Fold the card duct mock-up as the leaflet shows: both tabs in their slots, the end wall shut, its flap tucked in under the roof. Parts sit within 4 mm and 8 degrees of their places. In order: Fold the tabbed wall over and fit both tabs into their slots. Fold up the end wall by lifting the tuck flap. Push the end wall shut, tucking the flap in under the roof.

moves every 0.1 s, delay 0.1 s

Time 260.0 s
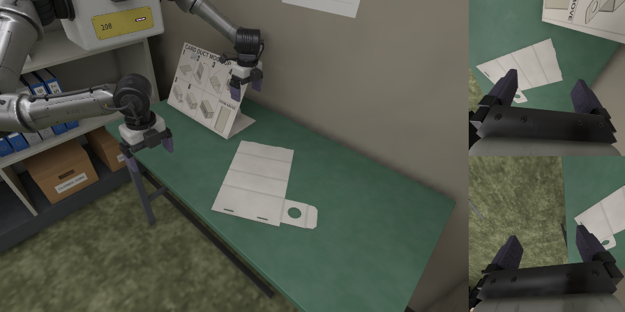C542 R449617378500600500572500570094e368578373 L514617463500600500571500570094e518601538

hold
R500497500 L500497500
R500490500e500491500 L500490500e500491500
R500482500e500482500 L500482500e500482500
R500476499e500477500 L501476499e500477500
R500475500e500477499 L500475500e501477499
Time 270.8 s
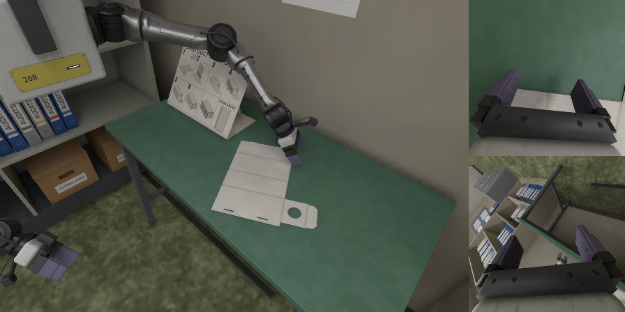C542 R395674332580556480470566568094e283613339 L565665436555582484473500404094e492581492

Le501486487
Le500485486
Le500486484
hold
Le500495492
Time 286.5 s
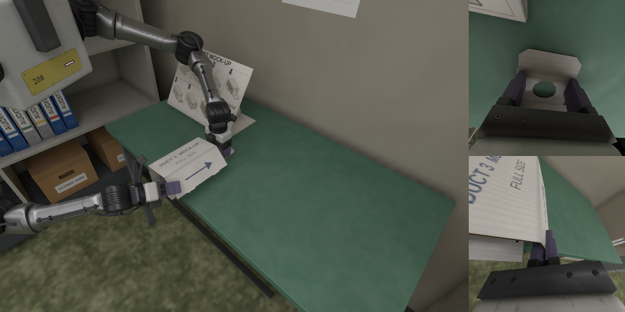C542 R460660391581530551557438446002e341651356 L489674450500600500572500431068e457598519

R492506507521500521500
R491505507521500521500
R491503507520500521500
R492502506517500518500
R494501505514500514500
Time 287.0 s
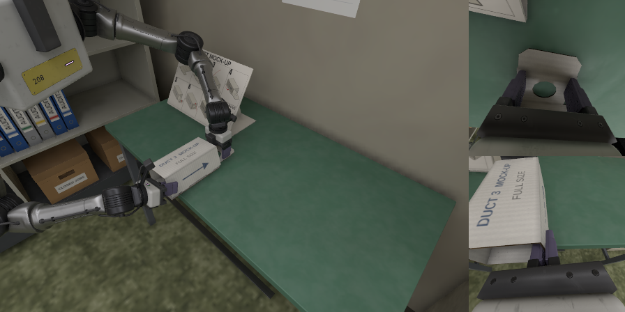C542 R456663395568538563571485432002e343652357 L489674450500600500572500431068e457598519

R496503503509500509500
R498505501504500504500
hold
hold
R499501500
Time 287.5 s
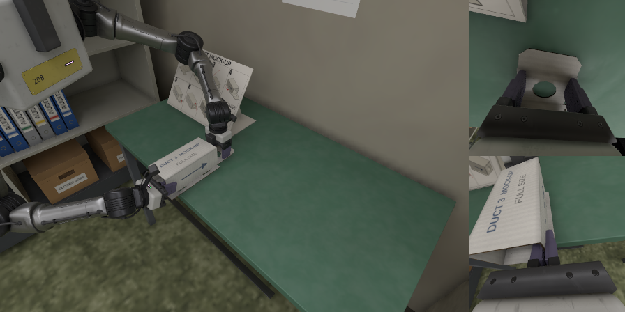C542 R455664396564538567572500431002e343652357 L489674450500600500572500431068e457598519

hold
R499501500501500501500
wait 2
R498500501
R498502501
R498504501
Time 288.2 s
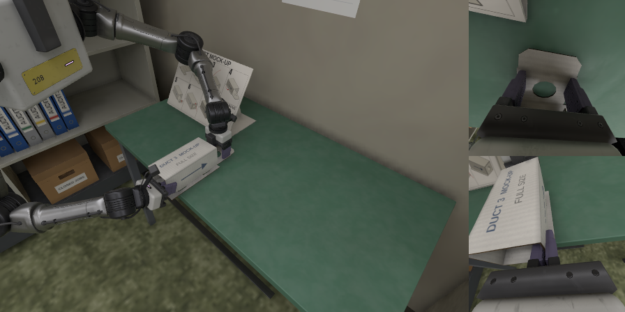C542 R454665396564538567572500431002e343652358 L489674450500600500572500431068e457598519

R499505500
R499504500
R499503500
hold
hold
L501497502501500499484
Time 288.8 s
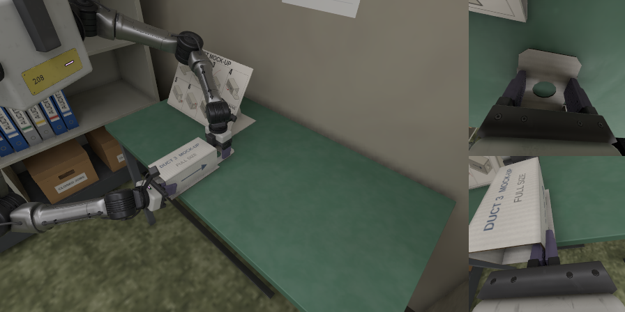C542 R454666396564538567572500431002e343652358 L489674450500600500572500431068e457598519

L504489506502500497500
L513488514506500493500
R498502500 L521495522510500490500e504487500
R494501495 L523499523512500489500
R491500491 L520501520510500490500
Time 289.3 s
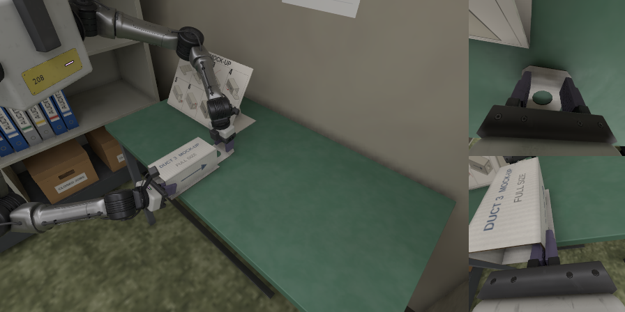C542 R454666396564537567572501431002e342652358 L496671458513598513572500431052e459593520

R492500492 L511506512506500494500
L503510504
L498507498501500499500
L496503495
L494500494501500499500
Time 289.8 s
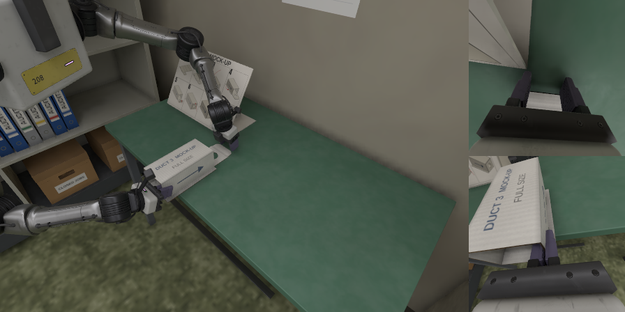C542 R452666394564538567572501431002e341652356 L498673460519596519572500431052e459594518

L494499494502500499500
L494498494503500497500
L495495494505500495500
L495493494506501494500
L495492493505501494500
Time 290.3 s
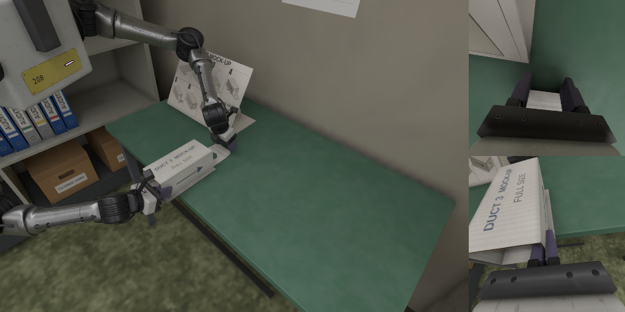C542 R451666393564538567572500431002e340651356 L497671459526593527573500431052e459593515

R502501503 L495493493
L494493492499501501500
L493493492494501506500
L492494490490501510500
L490496489487501512500
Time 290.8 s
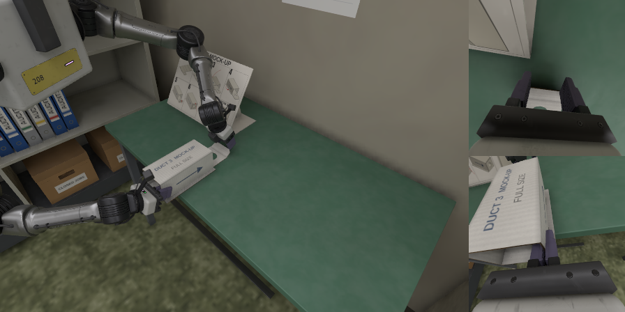C542 R451666394564538567572501431002e340652356 L495668456523594524572500431052e460591516

L492498492487500512500
L490501491488500512500
L491504491490500510500
L498508498492500508500
L505510505494500506500
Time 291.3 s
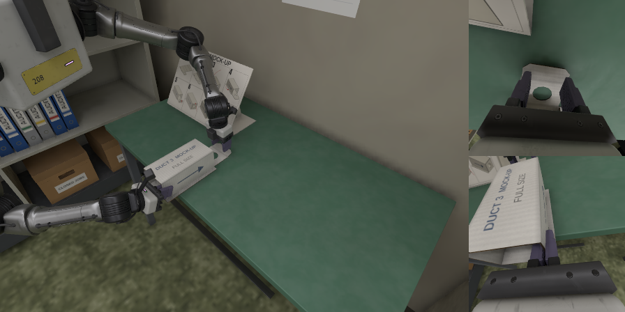C542 R452666394564538567572501431002e341652356 L491669453504600504572500431052e458594521

L506514507496500504500
L503515503497500502500e499504499
L499511499e500503497
R500500500500500500500 L497504497
L496502496
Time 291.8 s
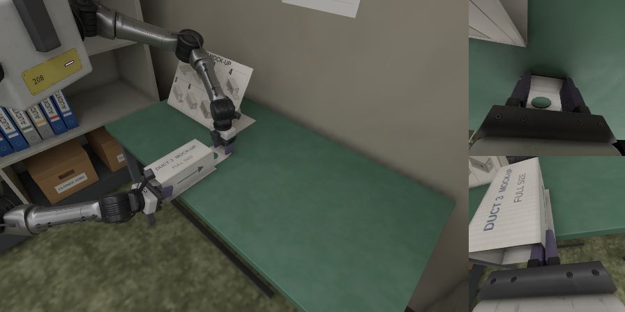C542 R452666394564538567572500431002e340652356 L493674454500600500572500431052e457596521

L496501496
L497499497
L498496499
L499491499
L499487499
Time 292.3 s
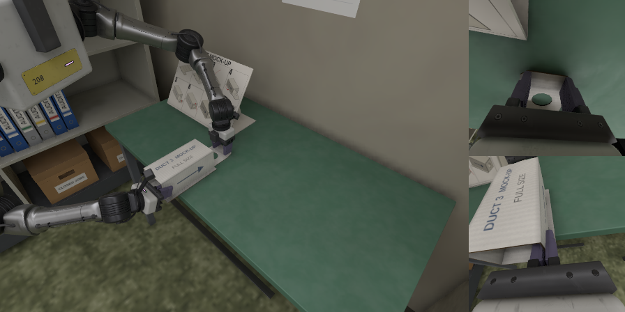C542 R452666394564538567572500431002e340652356 L491672453501600500572500431052e458596521

L498483497
L496481496
L494480494
L492481492
L491483490
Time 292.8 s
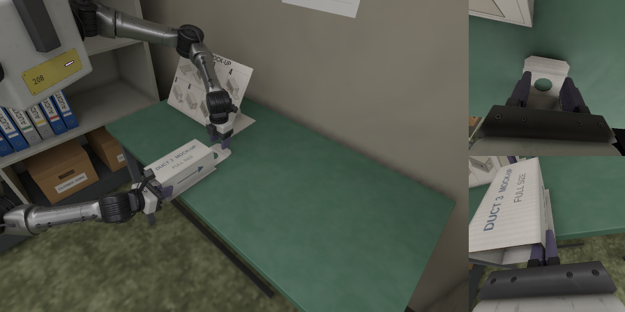C542 R452666394564538567572500431002e341652356 L489662451501600500572499431052e459591523

L491486491
L494491494
hold
hold
hold
L506506506503500498500
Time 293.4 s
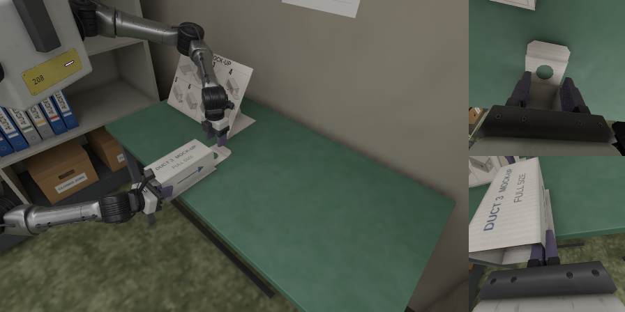C542 R452666394564538567572500431002e341652356 L486658448501600500572499431052e459590522

L514512514506500495500
L521518522509500491500
L525521526510500489500e500501497
L523522524510500490500
L518520518508500493500
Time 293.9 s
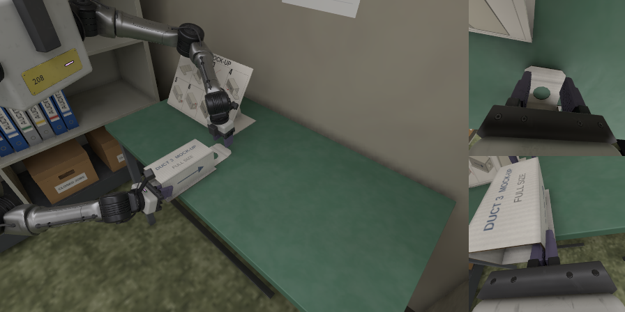C542 R452666394564538567572500431002e341651356 L496667458513598514572500431052e459591521

L508517509504500496500
L501514502
L497508497
L495502494
L493500493501500499500
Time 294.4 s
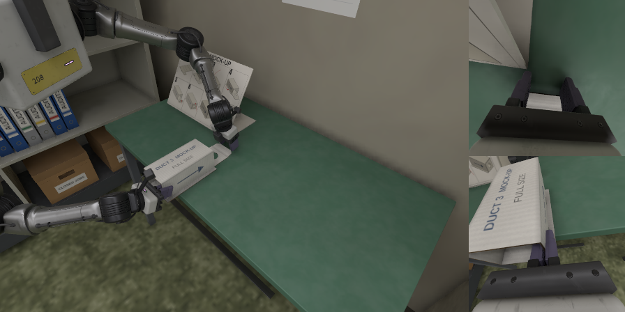C542 R452666394564538567572500431002e340651356 L498673460518597519572500431052e458594519

L493500493502500499500
L493498493503501497500
L494496493505501495500
L494494492506501494500
L494493492505501495500
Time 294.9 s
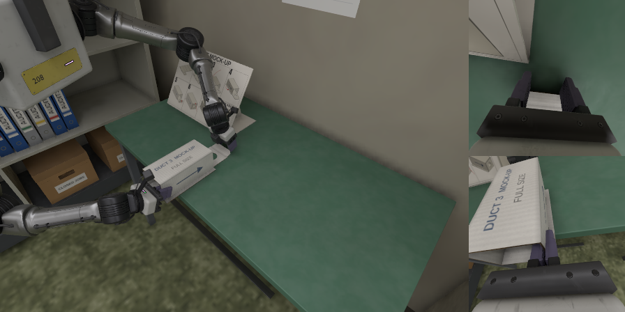C542 R451666393564538567572500431002e340651355 L497672459525593526572500431052e459593515

L494496493502501497500
L495499494
L495501494499501501500
hold
L495500494
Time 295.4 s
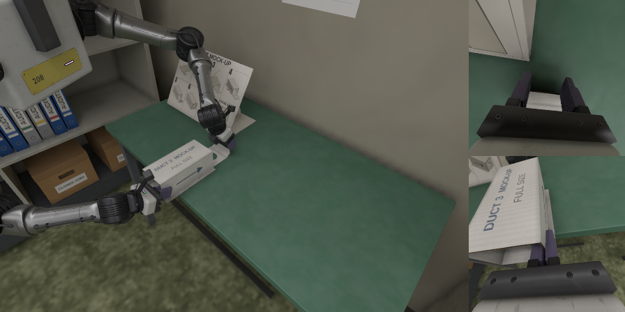C542 R451666393564538567572500431002e340651355 L497670459530590531572499431052e459592514

L494498494
L494495493498500503500
L492494492494500507500
L491495490489501510500
L490497489487501512500
